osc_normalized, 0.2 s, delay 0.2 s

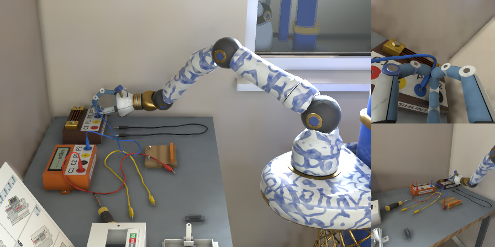R 677 -483 95, 95 -29 -12, -28 -96 7, 2, tips 0 -13 133, 3 3 132, -7 7 131. Base. Camera 757 1198 833, -22 -87 -44, -97 24 1

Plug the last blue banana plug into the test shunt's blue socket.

[0.000, 0.000, 0.000, 0.000, 0.000, 0.000, 1.00, 0.000, 0.023, -0.013, -0.019, -0.012, -0.025, 0.026, -0.018, -0.020, 0.000, 0.000, 0.000]
